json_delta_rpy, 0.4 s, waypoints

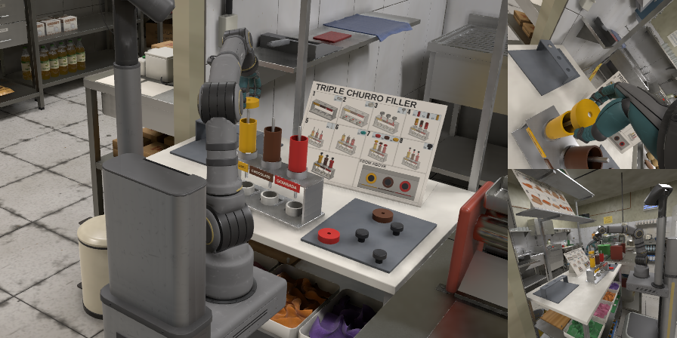R 465 242 288, 0 0 -100, 98 19 0, 49, tips 13 8 105, 21 70 106, 6 70 105. Base. Camera -981 -808 890, 74 53 -41, 59 -81 3

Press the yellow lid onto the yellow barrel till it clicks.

{"arm": {"position": {"x": -0.7, "y": 0.8, "z": -28.7}, "rotation": {"roll": 0.3, "pitch": 0.1, "yaw": -0.1}, "grip": 0.41, "thumb": {"thumb_x": 2.9, "thumb_y": 34.1, "thumb_z": -8.6}, "index": {"index_x": -1.9, "index_y": -16.7, "index_z": -3.1}, "middle": {"middle_x": -0.9, "middle_y": -19.2, "middle_z": -5.0}}, "base": {"forward": 0.0, "left": -0.5, "turn_left": 0.0}}
